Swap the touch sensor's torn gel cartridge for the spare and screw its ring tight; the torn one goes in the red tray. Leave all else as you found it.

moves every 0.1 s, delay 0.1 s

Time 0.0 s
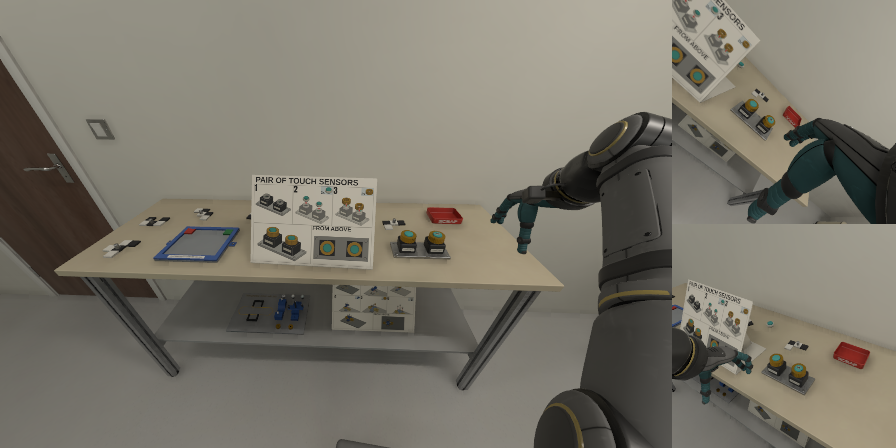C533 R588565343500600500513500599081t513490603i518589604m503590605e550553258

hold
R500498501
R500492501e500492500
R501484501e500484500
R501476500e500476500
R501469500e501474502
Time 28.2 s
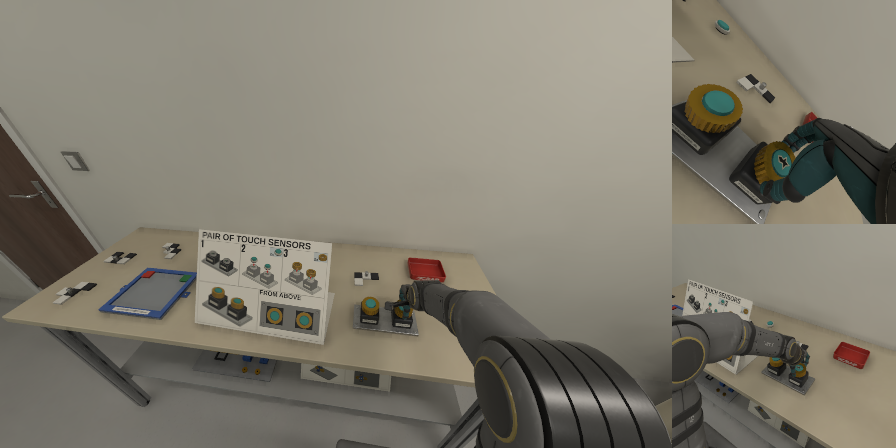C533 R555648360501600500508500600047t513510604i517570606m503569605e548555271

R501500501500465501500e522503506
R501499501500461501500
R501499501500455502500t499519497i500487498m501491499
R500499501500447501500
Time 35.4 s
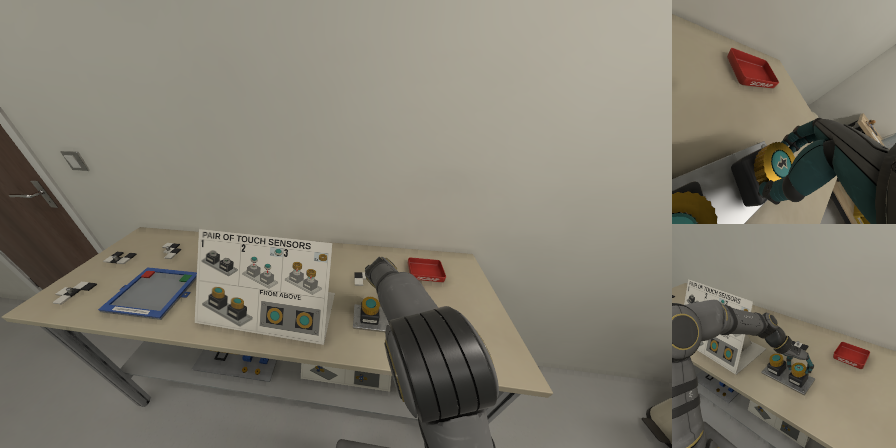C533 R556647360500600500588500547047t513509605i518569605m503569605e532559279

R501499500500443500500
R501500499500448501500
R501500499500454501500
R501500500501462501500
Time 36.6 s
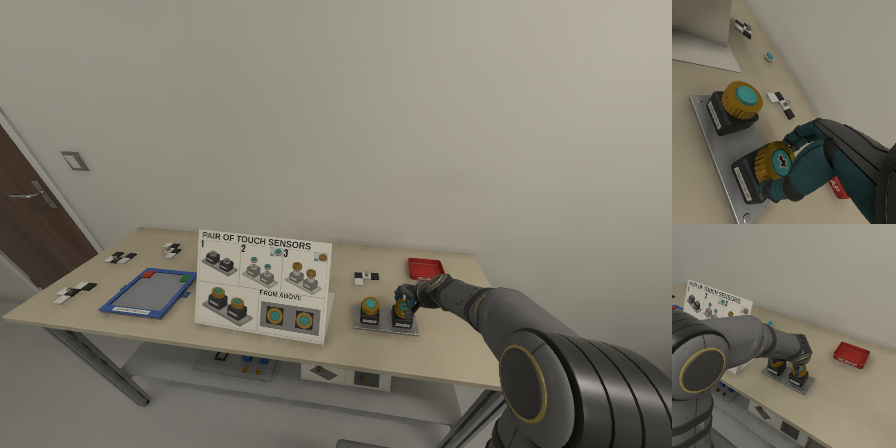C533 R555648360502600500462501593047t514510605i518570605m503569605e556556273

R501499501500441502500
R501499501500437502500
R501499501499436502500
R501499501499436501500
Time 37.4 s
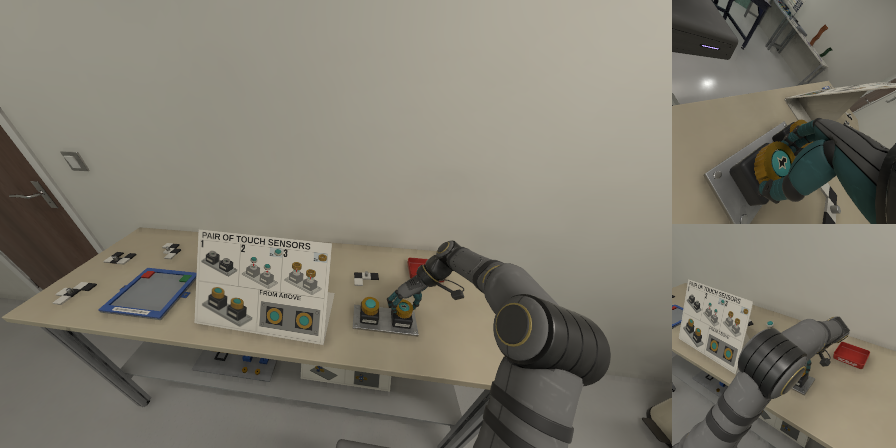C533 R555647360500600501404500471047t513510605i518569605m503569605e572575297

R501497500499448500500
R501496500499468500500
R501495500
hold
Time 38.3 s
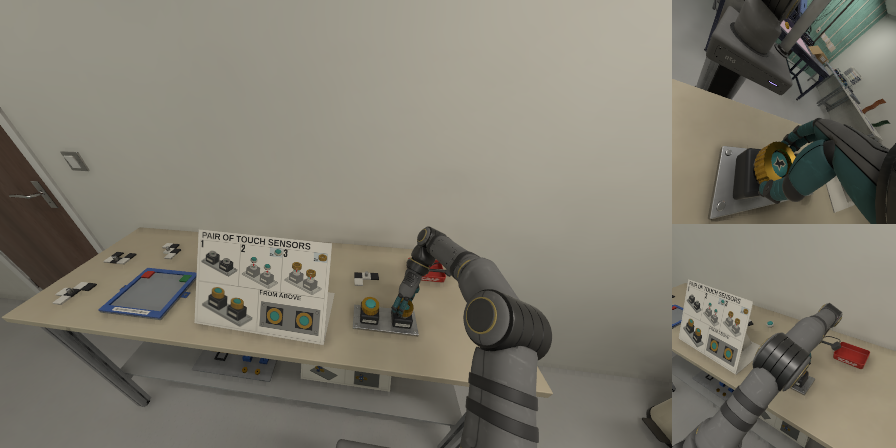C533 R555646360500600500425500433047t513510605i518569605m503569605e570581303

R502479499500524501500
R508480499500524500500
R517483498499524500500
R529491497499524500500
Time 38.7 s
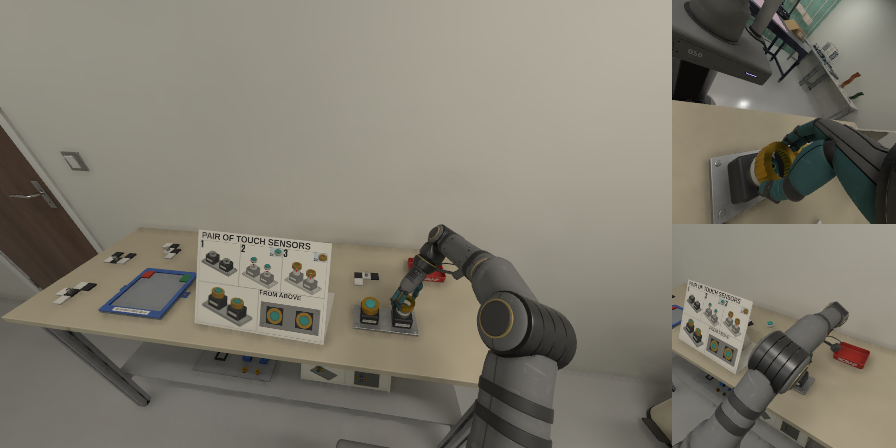C533 R557639360500600500410500457047t513510605i518569605m503569605e571575298

R540498495500524501500
R546507494500524501500
R548514494500524500500
R543524495500524500500
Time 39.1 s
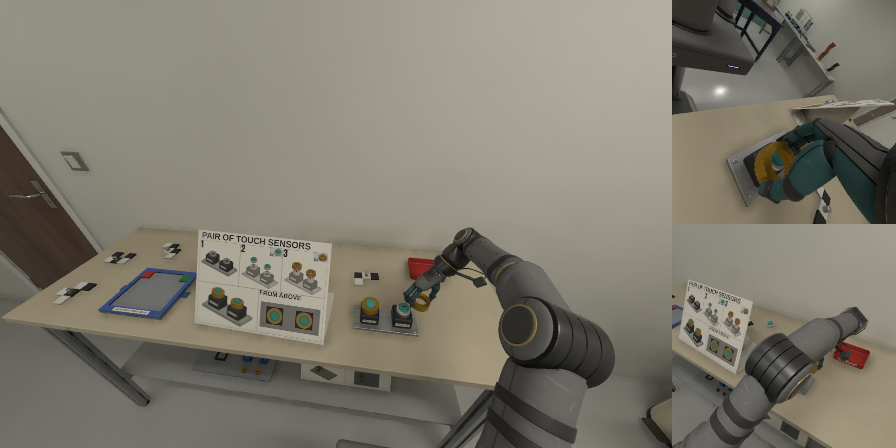C533 R570639358499600500401499484047t513510605i518569605m503569605e576573292

R537531496500524500500
R528534496500523500500
R519533497500523500500
R510531499500524500500
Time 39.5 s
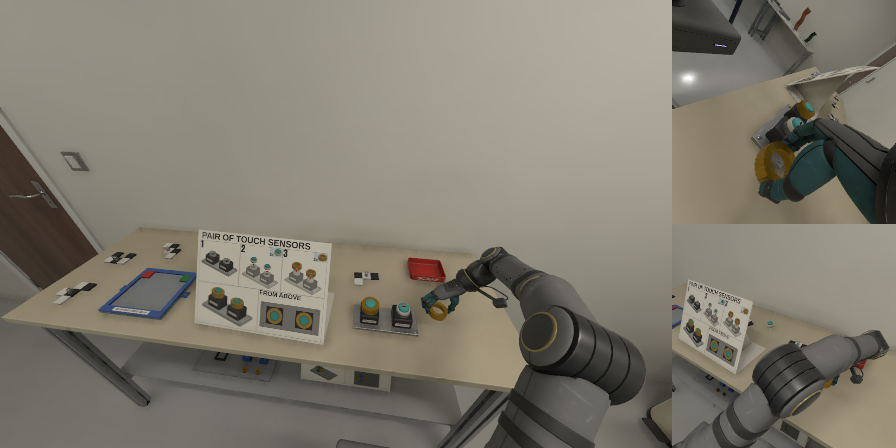C533 R582650357499600500401499513047t513510605i518569605m503569605e581574290

R504530499500523499500
R501526500500516499500
R500521500
R500514500
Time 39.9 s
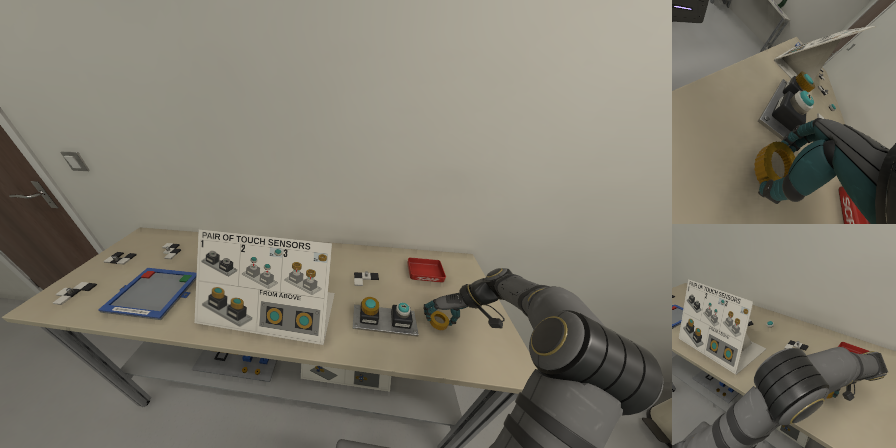C533 R584660357499600500407499536047t513510605i518569605m503569605e582574289

R500509500
hold
R500501500500500500500
hold
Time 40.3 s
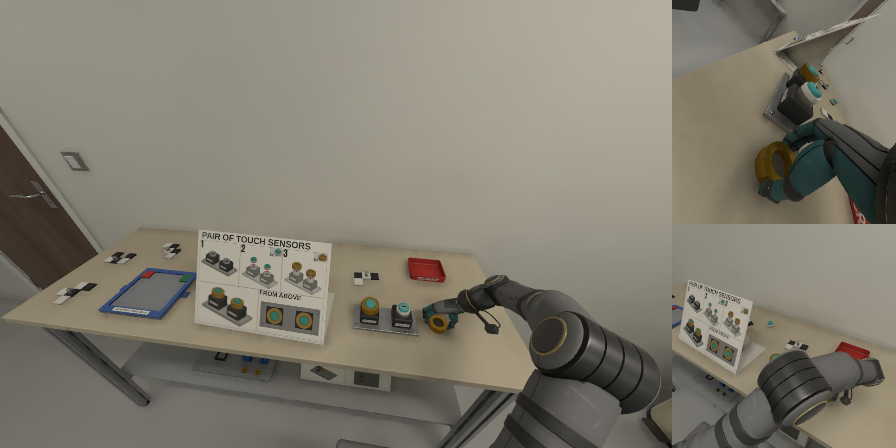C533 R584663357500600500407500537047t512510605i518569605m503569605e583575289

hold
Rt500510499i500493500m500497500
R500501500500501500500t501500500i500499500m500499500
Rt500499500i500501500m500501500
R500500500500502500500t500499500i500502500m500502500
R501497500500503500500t500499500i500502500m500502500
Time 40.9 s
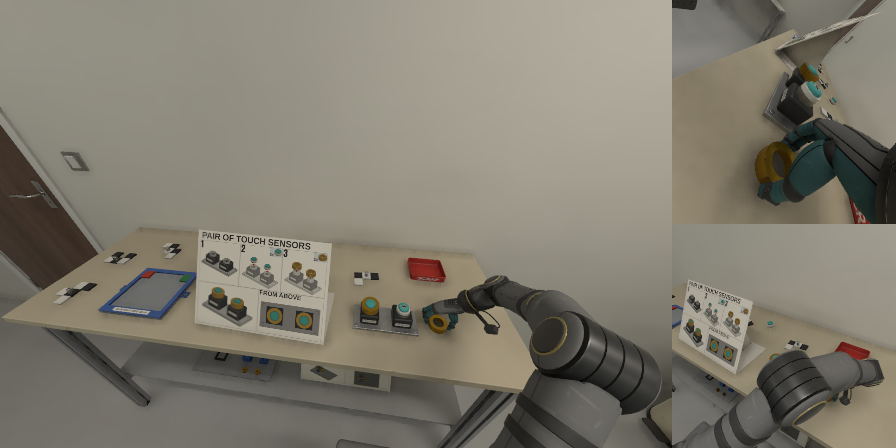C533 R584663357500600500408500538051t512507604i518571605m503571605e582575289

R500494500500505500500t500498500i500503500m500503500
R500489500500508500500t500494500i500506500m500506500
R500485500500511500500i500504500m500505500
R500479501500512501500t500496500
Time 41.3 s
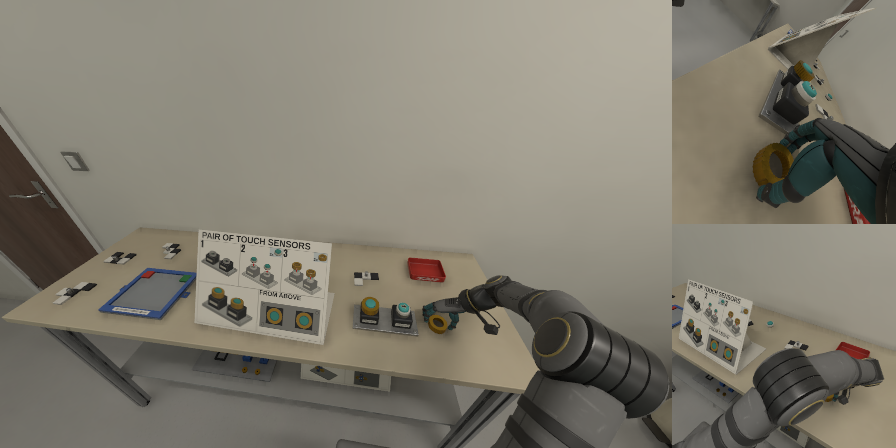C533 R584660357500600500411500546061t512503605i518576605m503576605e581572287

R499474501500513501500
R493467501500513501500
R485462502500513500500
R472459503499513500500
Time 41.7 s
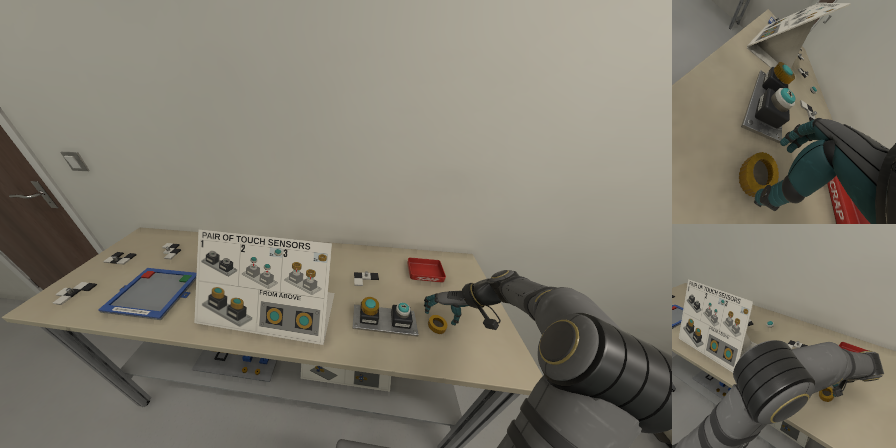C533 R582650357499600500419499559063t512502605i518576605m503577605e575566282

R460461505499513500500
R449470506500513500500
R444481507500513500500
R449495506500513500500
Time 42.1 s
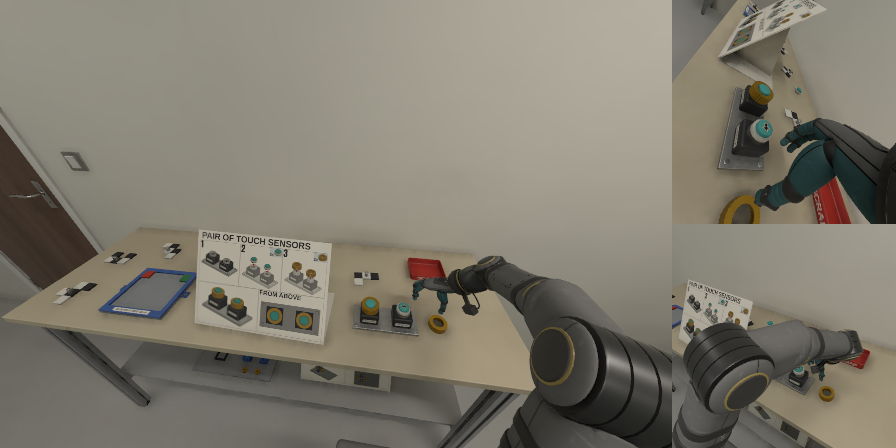C533 R566638359500600500430500571063t512502605i518576605m503577605e564559276

R460506505500513501500
R476516503500511501500
R490521502500509500500
R498521501500505500500
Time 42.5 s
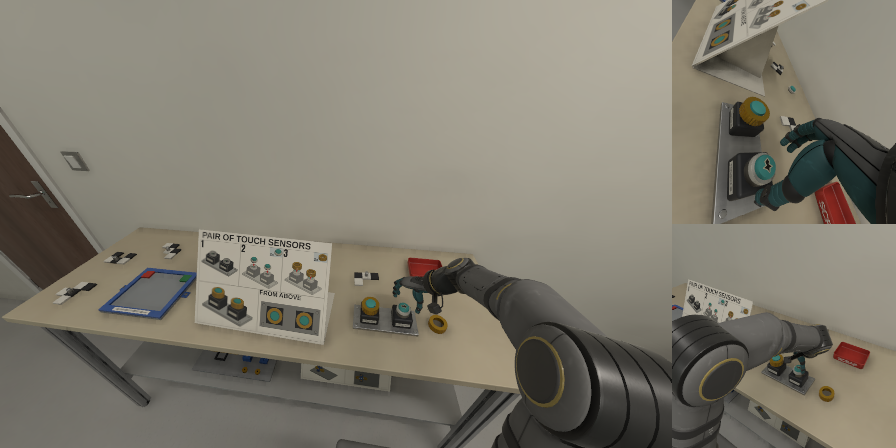C533 R556642360499600500440500580063t512502605i518576605m503577605e560557274

R500518500
R500512500
R500507500
hold
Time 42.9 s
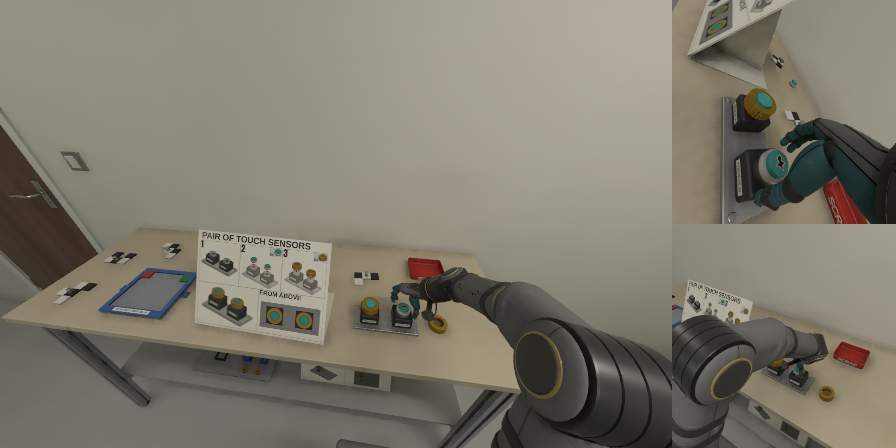C533 R555647360499600500442499582063t512502605i518576605m503577605e561558276

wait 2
R501500500t500503500i500497500m500497500
R501500500500499500500t500508500i500491500m500492500
Rt500512500i500488500m500488500
R500500500500499500500t500511500i500488500m500488500
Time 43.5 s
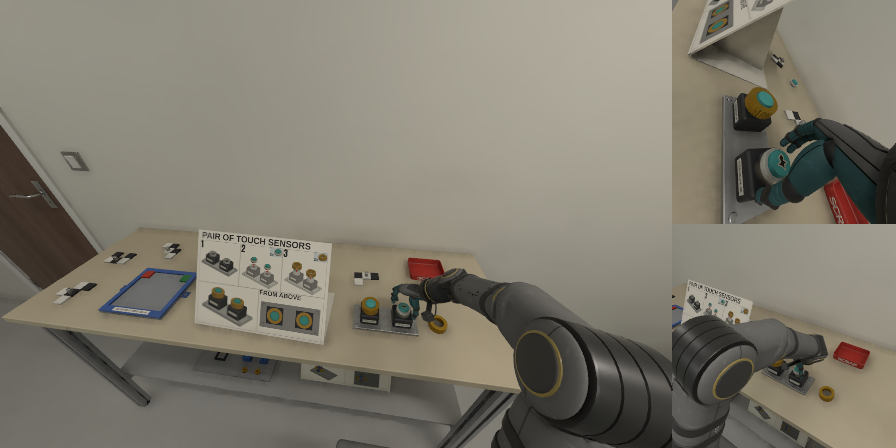C533 R555648360499600500442499581053t512506605i518571605m503572605e561558276

R500500500500499500500t500511500i500493500m500489500
R500500500500498500500t500505500i500495500m500495500
Rt500499500i499499500m501500500
Rt501505499i499495499m500499499
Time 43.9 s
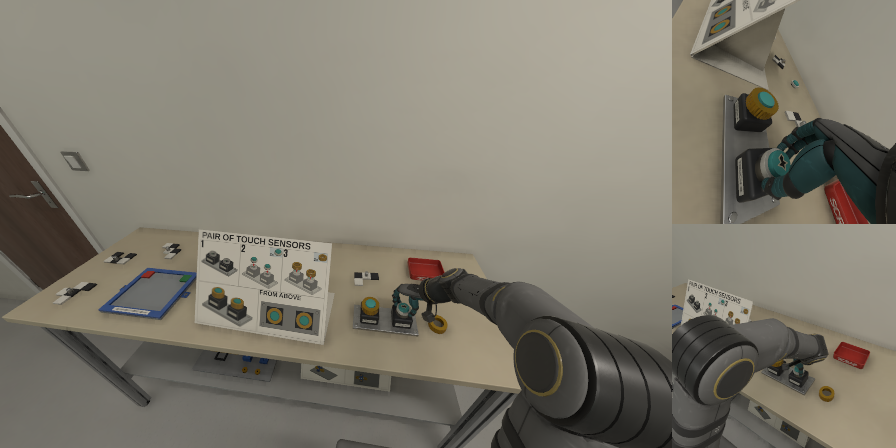C533 R555648360499600500440499580036t512514605i518563606m503562606e561558276

R501498500500499500500t501512497i499491498m500496498
R501496500t501516497i500489498m500495499
R501491500500498500500m500495499
R502487501500497500500t501516497i500487498m501493499
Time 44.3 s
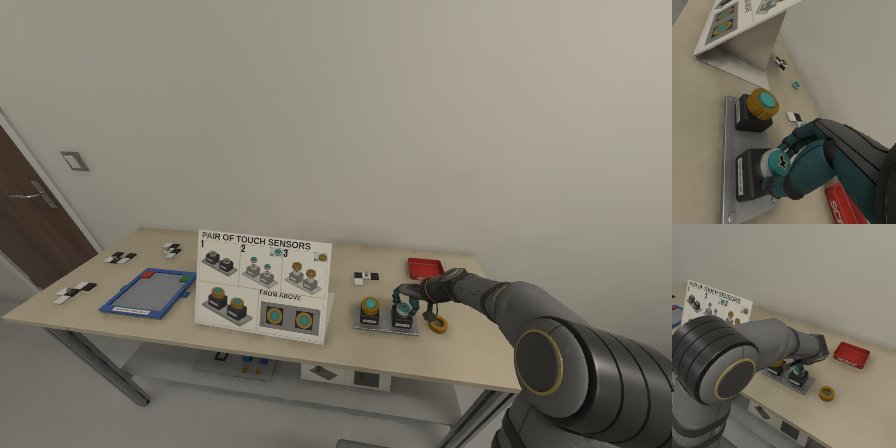C533 R555647360499600500439499579034t513515604i518563605m503562605e561558276

R508485505500497500500
R517487512500497500500
R529493521
R539500527500497500500
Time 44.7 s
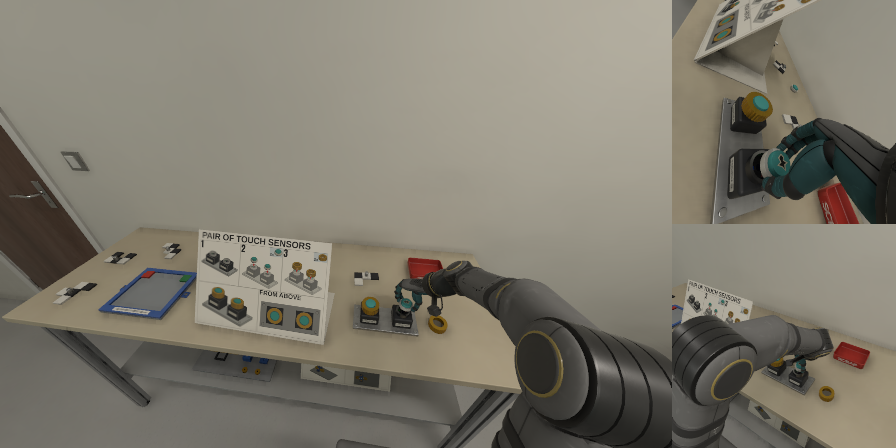C533 R559642363499600500436499577034t512515604i519562606m504561605e563559278

R545507531
R547511532500497500500
R546514532
R543515530500497500500
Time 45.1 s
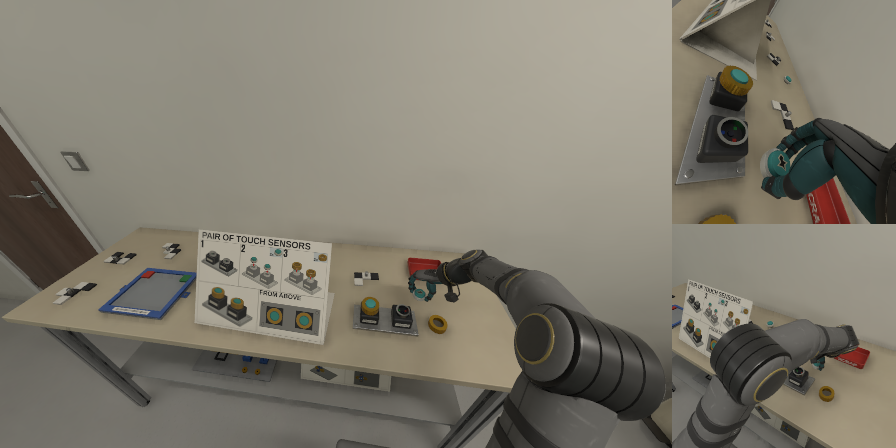C533 R573644373499600500434500575034t512515604i519562606m504561605e573568288

R536514525
R527511519
R516506511501499499500
hold
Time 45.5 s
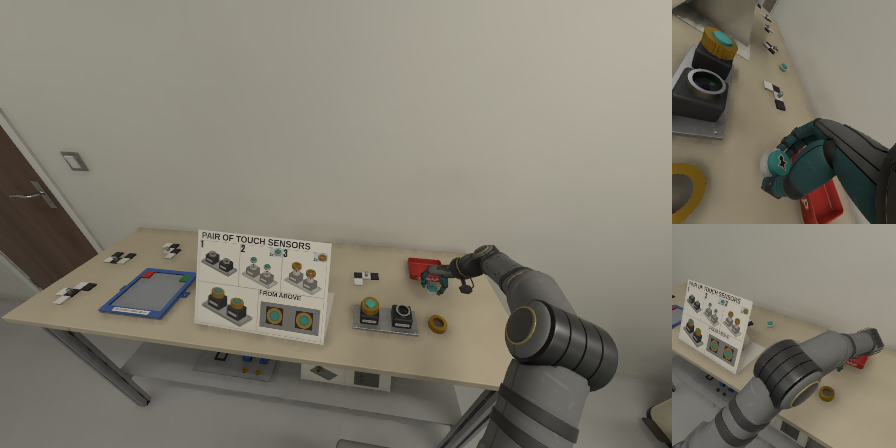C533 R585649381499600499432500573034t512515604i519562606m504561605e578578296

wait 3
R500500500
hold
hold
R499500500
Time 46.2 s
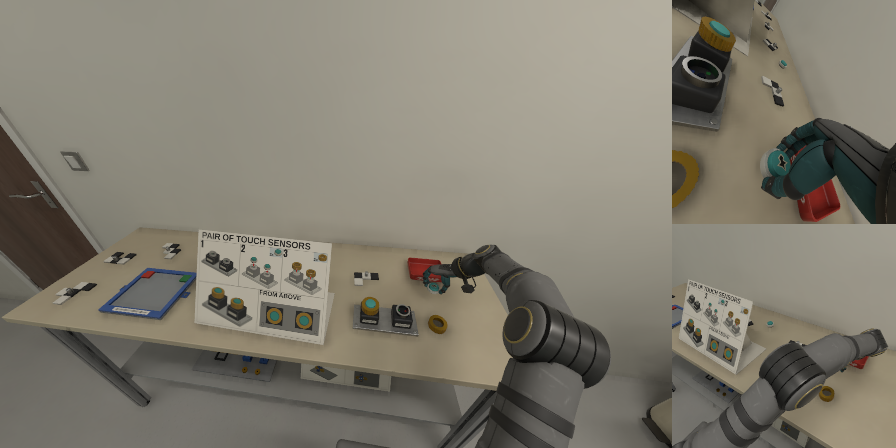C533 R586650382500600500432500573034t512515604i519562606m504561605e579578296

hold
hold
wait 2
B504500500
B516499500
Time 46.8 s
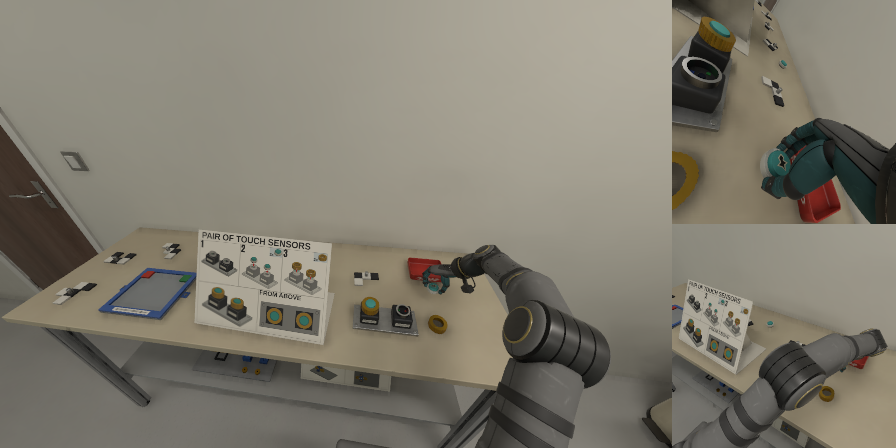C533 R586650382500600500432500573034t512515604i519562606m504561605e579578296

B532497501
B546496501
Rt503516497m500494498 B554496501
B555496501
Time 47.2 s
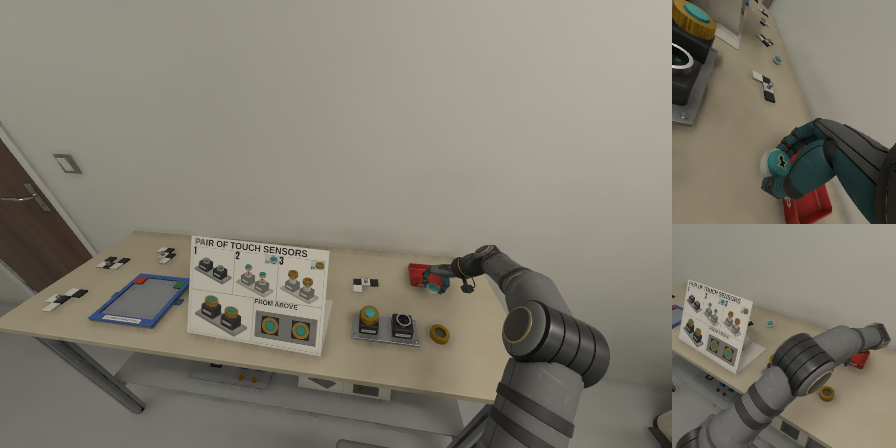C533 R586650382500600500432500573034t512515604i519562606m504561605e579578299

B549496502
B537497501
B521498500
R500498497
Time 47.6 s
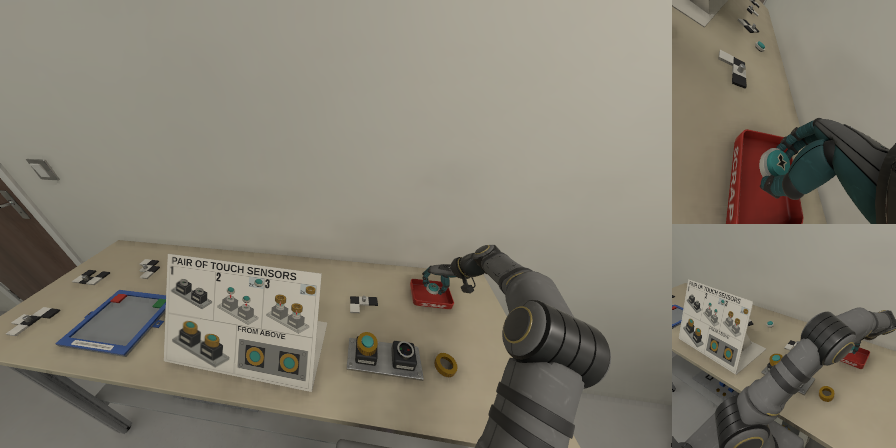C533 R586650381499600500432500573034t514515604i519562606m504561605e578578295

Rt500517497m500495499
hold
hold
hold
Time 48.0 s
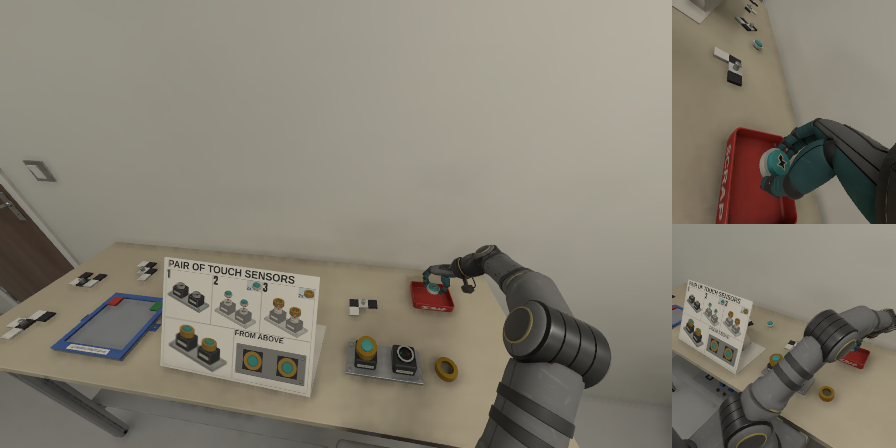C533 R586650382500600500432500573034t513515605i519562606m503561605e579578296

hold
R501506502500499500500
R502513503500497500500
R502522504500496500500
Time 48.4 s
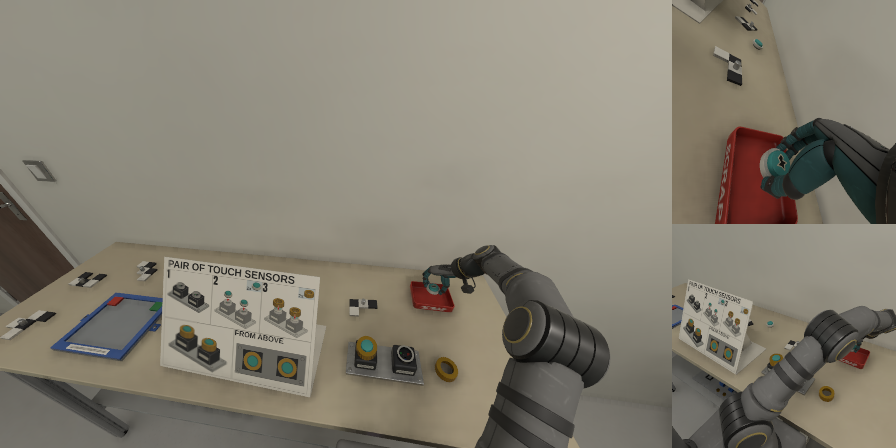C533 R586651382500600500431500572034t513515605i519562606m503561605e579580297

R501526503500496500500
R501524502
R500518501
R500511500
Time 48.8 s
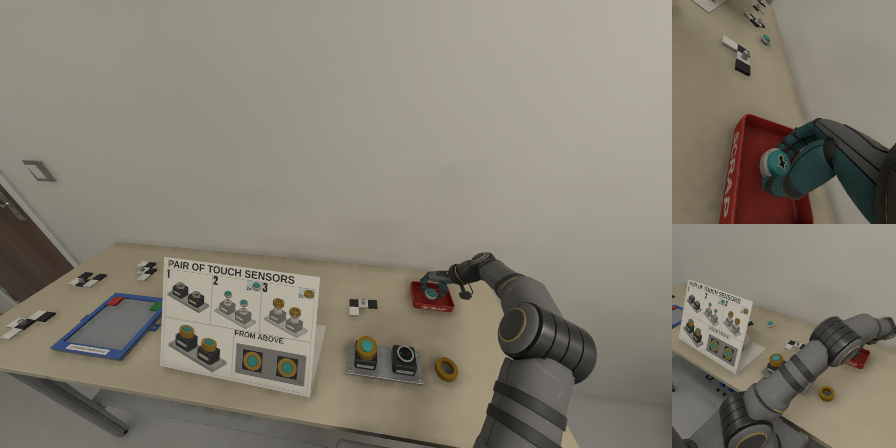C533 R587660383500600500428500570034t513515605i519562606m503561605e581584299

R500506500
R500503500
hold
hold
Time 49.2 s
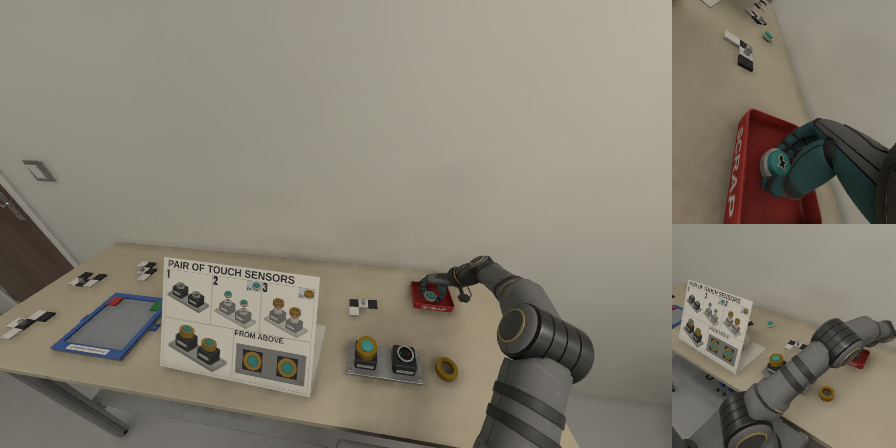C533 R587661383500600500428500570034t513515605i519562606m503561605e581585300

Rt500513498i499491498m500496499
R500500500500499499500t500504500i500497500m500499500
Rt500499500i500501500m500501500
R500499500500498500500t500499500i500502500m500502500
R501497500t500499500i500502500m500502500
R500495500t500498500i500502500m500503500
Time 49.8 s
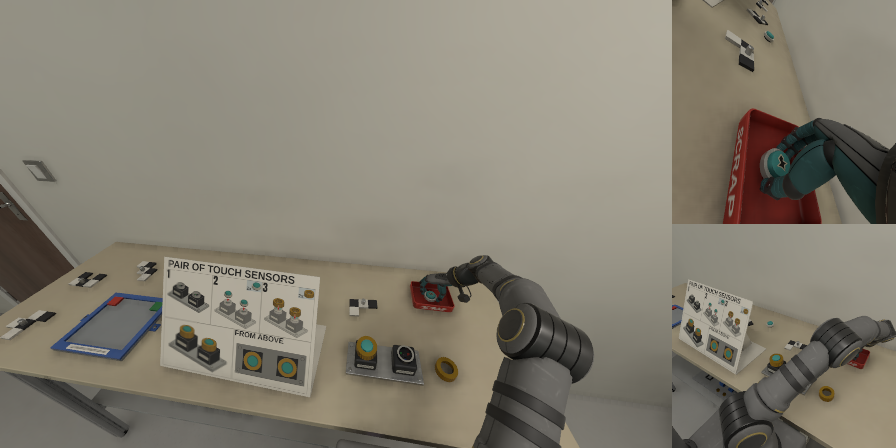C533 R587661383500600500427500569038t513513605i519564606m503563606e581585300

R500490500t500495500i500506500m500506500
R500485500t500492500i500509500m500509500
R500480500t500495500
R499477500500499500500
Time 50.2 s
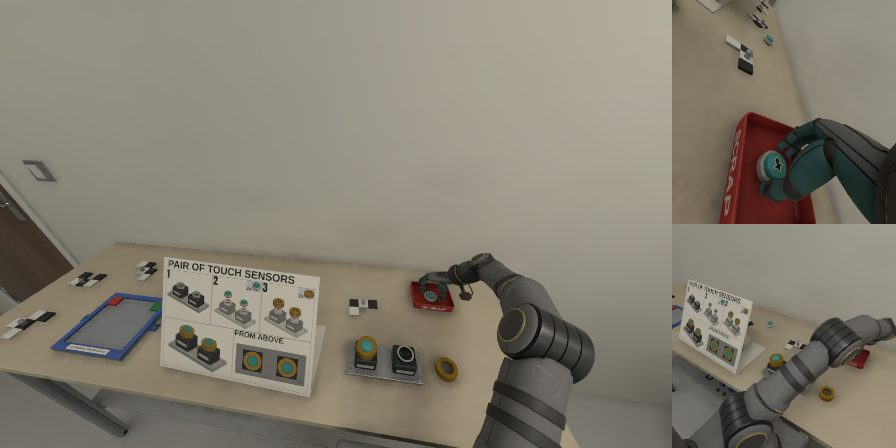C533 R587658383500600500427500568051t513507605i519571606m503570606e581584299

R490477501i499501500
R478481503
R460488506500499500500
R448495508
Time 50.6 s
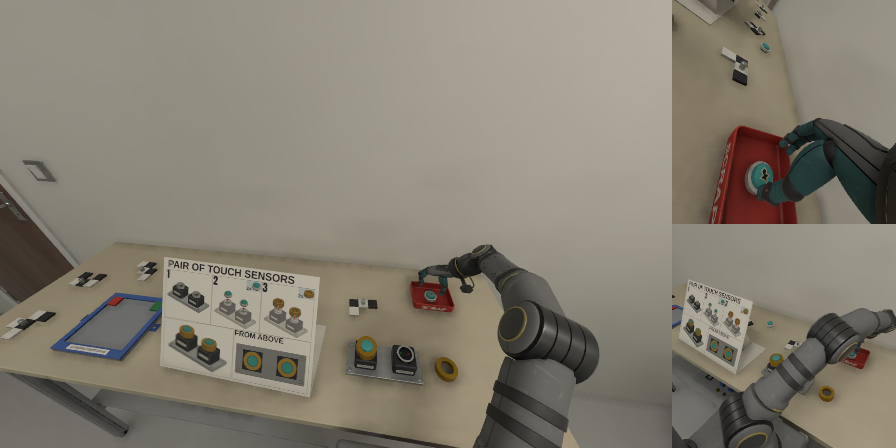C533 R582650384500600500427500568054t513506605i518573606m503572606e577580298

R439499509
R437501509
R436501509500499500500
R437501509
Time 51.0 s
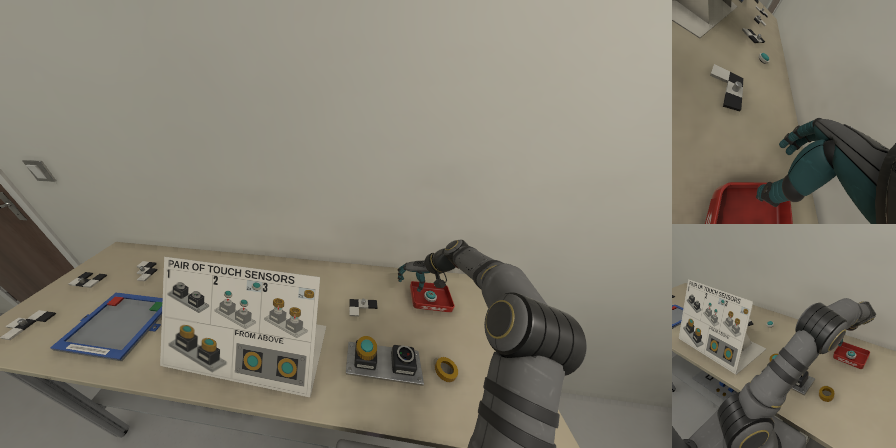C533 R562650387500600500426500567054t513506605i518573606m503572606e570576299

R436501509
R436501509
R436501510
R437501510500499500500
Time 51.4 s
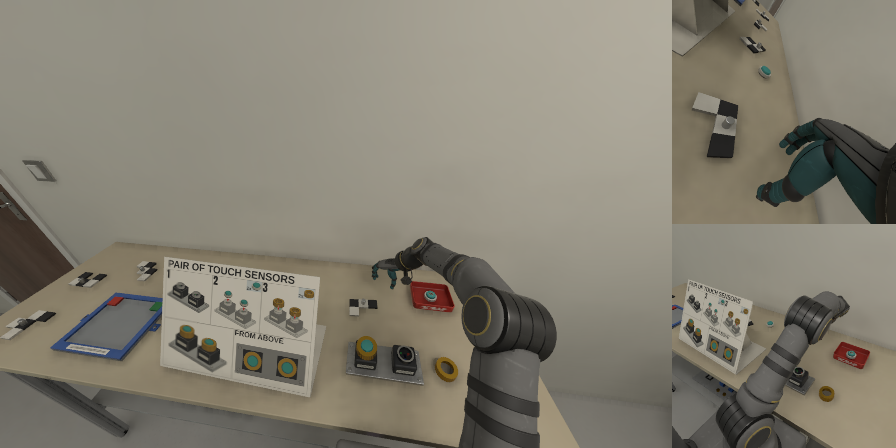C533 R540651390500600500426500567054t513506605i518573606m503572606e561575302

R437501510
R437502509
R437501509501499501500
R437501509
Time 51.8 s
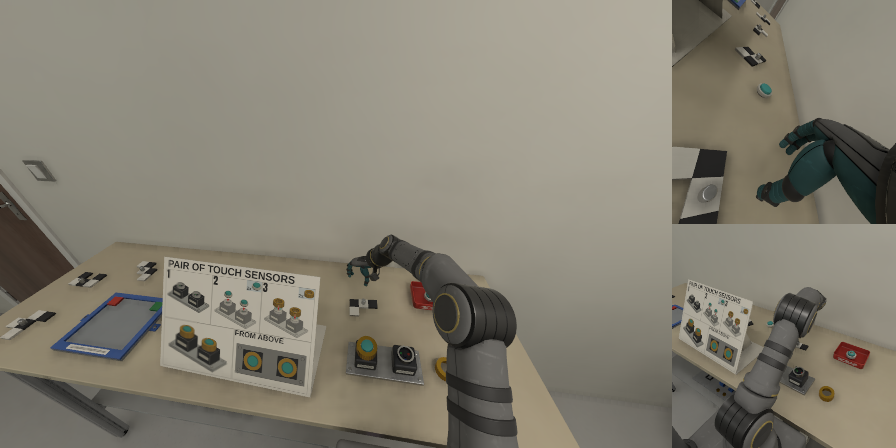C533 R518651393501600500425501566054t513506605i518573606m503572606e551578306

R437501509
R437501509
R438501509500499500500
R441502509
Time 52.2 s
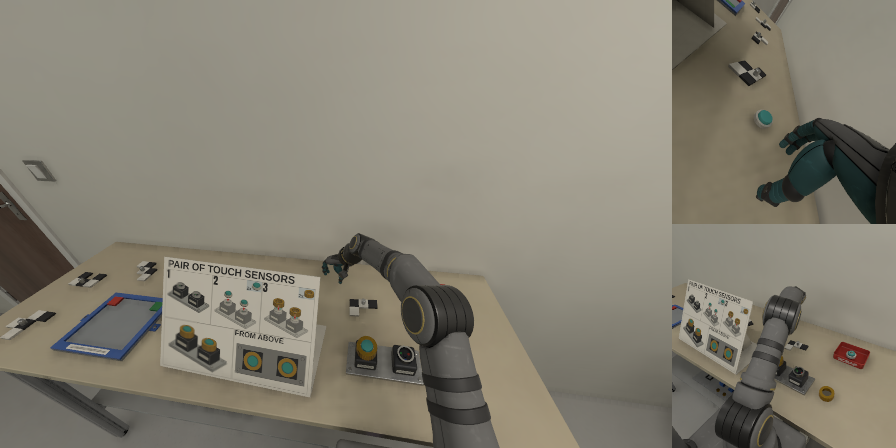C533 R496652396500600500424500565054t513506605i518573606m503572606e540585310

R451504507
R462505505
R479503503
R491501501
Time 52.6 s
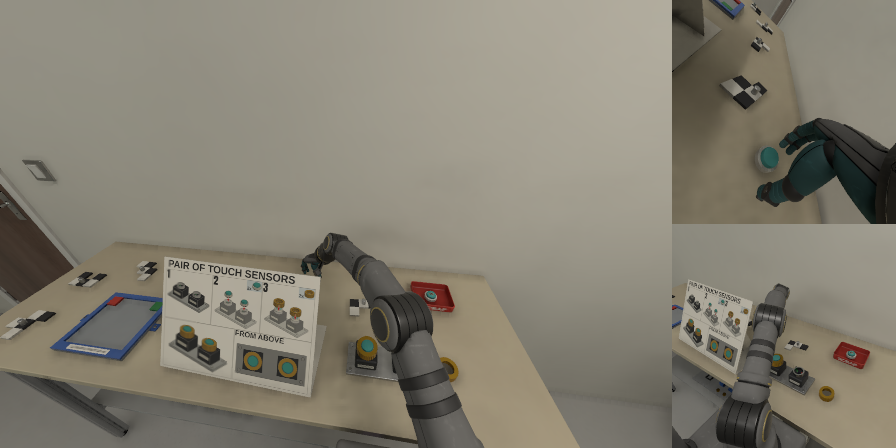C533 R479653399500600499424501565054t513506605i518573606m503572606e530593313

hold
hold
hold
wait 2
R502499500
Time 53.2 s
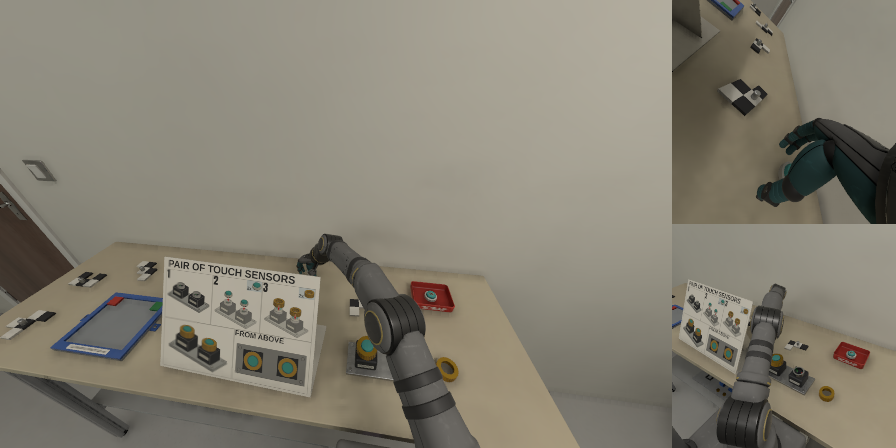C533 R478653399500600500424500565054t513506605i518573606m503572606e530594313

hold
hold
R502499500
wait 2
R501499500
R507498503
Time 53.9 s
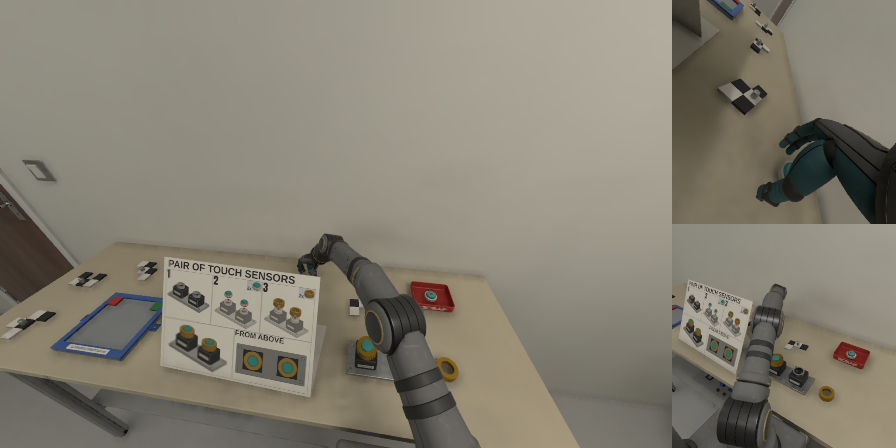C533 R478653399500600500424500565054t513506605i518573606m503572606e530593313

R519495507501501500500
R535495514501502500500
R549496519500503500500
R553499521500503500500
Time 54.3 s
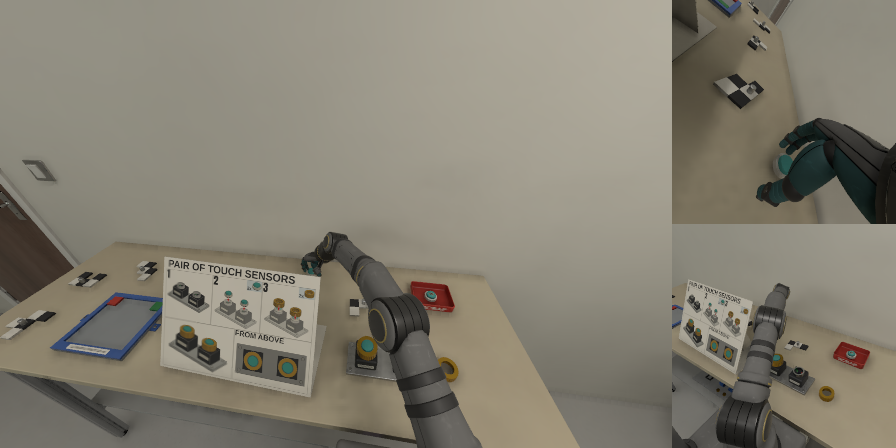C533 R485652402500600501425500566054t513506605i518573606m503572606e535594314

R548501519500503500500
R533502513
R518502507500502500500
hold
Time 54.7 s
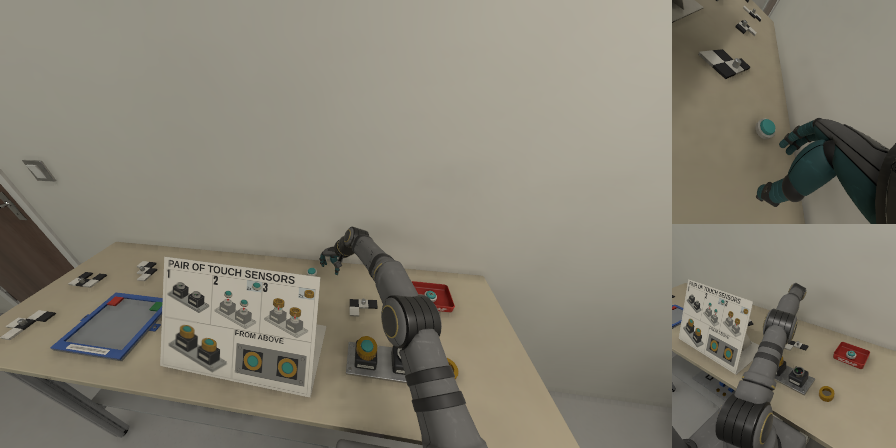C533 R500653408500600501427500568054t513506605i518573606m503572606e539597316

hold
hold
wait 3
R500499499
hold
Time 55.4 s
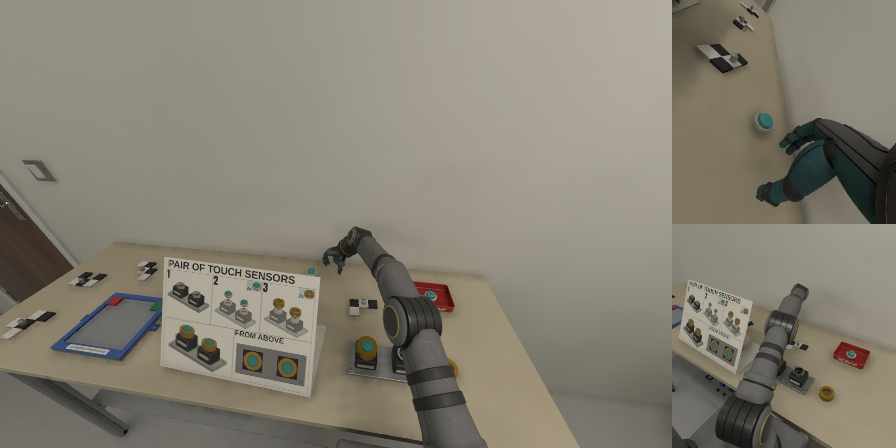C533 R501653408500600501427500569054t513506605i518573606m503572606e540597316

hold
hold
B500501500
B501510500
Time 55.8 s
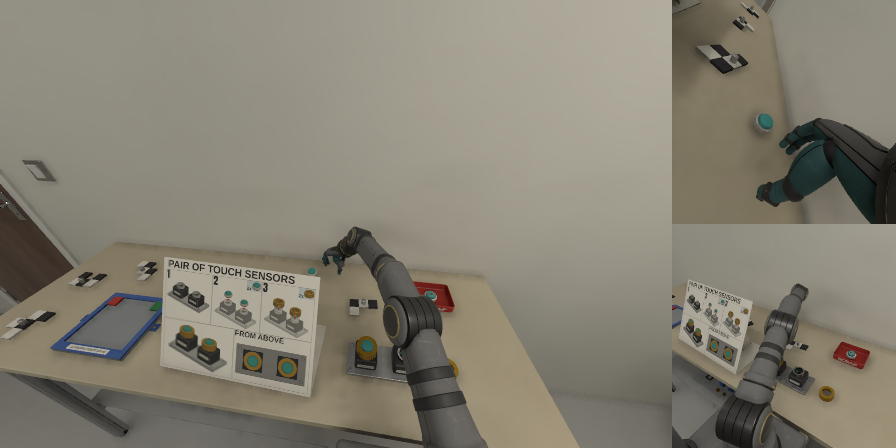C533 R501653408500600501427500569054t513506605i518573606m503572606e539597316

B502525500
B502539500
B502546500
B502543500
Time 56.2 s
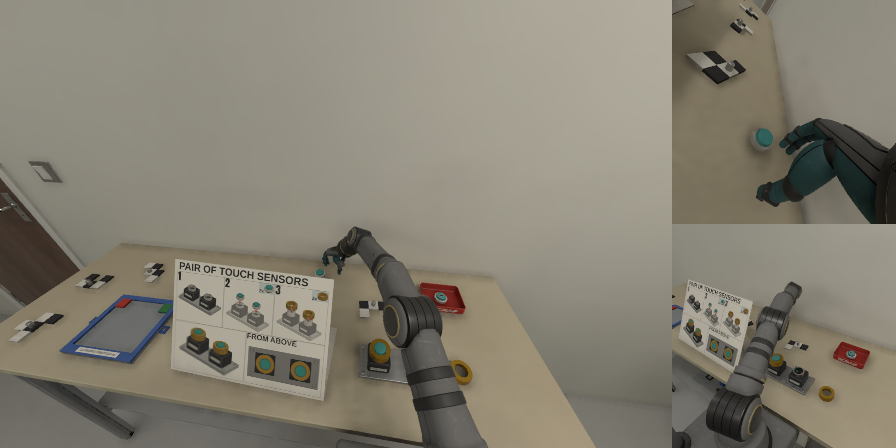C533 R501653408500600501427500569054t513506605i518573606m503572606e540597316

B502531500
hold
hold
hold
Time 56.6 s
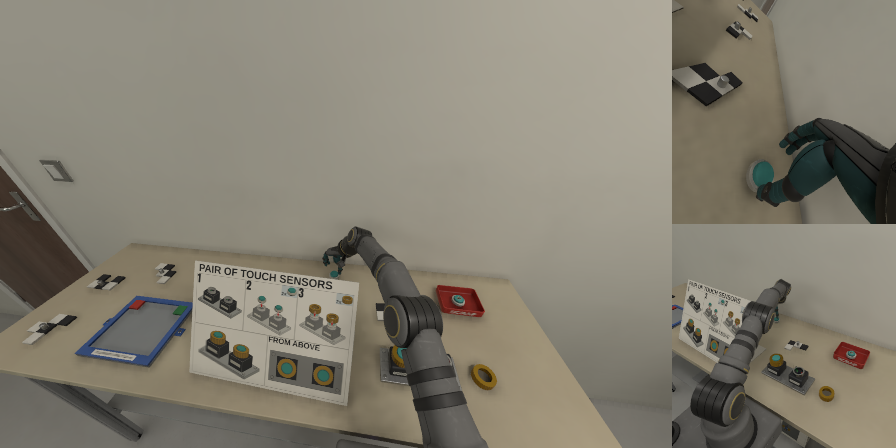C533 R501653408500600501427500569054t513506605i518573606m503572606e540597316

hold
hold
hold
R501501500
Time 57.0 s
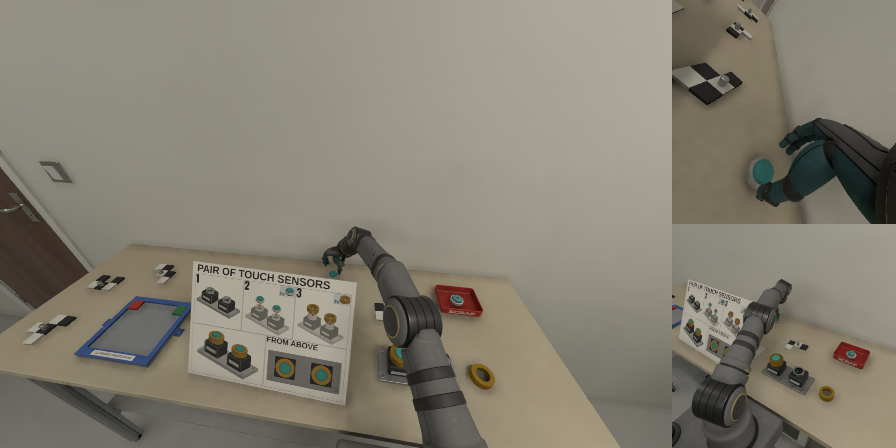C533 R501653408500600501427500569054t513506605i518573606m503572606e539597316

R501510500
R500520501
R501525500
R501523500
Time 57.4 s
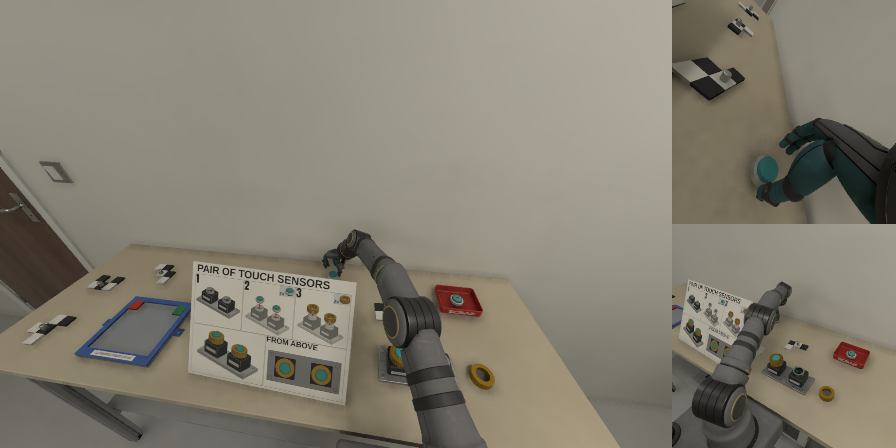C533 R500658408500600500427500569054t513506605i518573606m503572606e540599317

R501514500
R501507500
hold
hold
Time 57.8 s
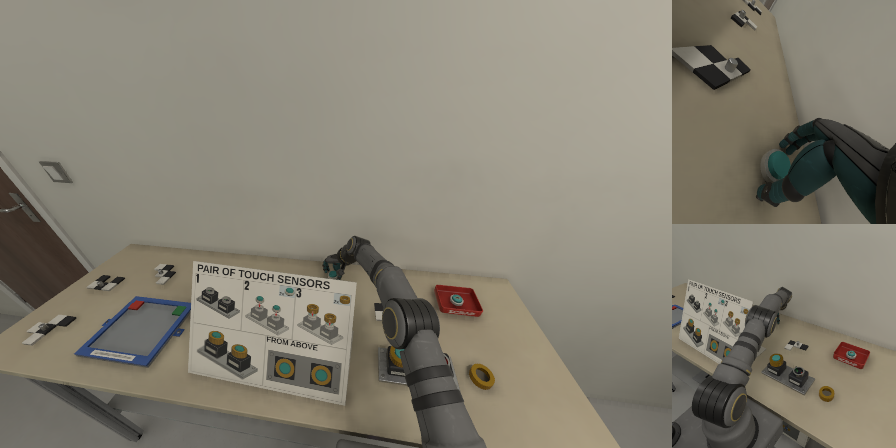C533 R501662409500600501427500569054t513506605i518573606m503572606e540601318

hold
Rt500504500i500497500m500494500
R501499499500501500500t500510500i500492500m500489500
Rt500511500i500491500m500488500
Rt500510500i500490500m500494500
R501499500500501500500t500499500
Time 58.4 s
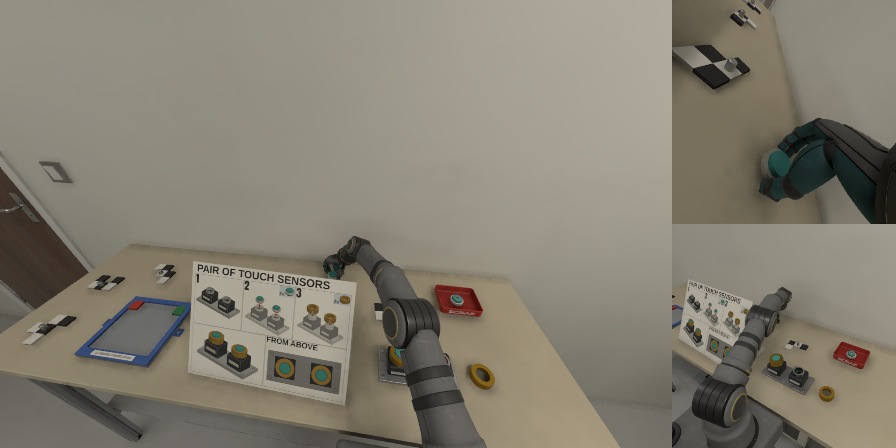C533 R501662408500600501428500569037t513514605i518565606m503563606e540600317

R501499500500502500500t500501499i500497499m500497499
R501497500t500509498i500494498m500495498
R501495500500502501500t501514497i500494498
R501490500500502501500t501513498
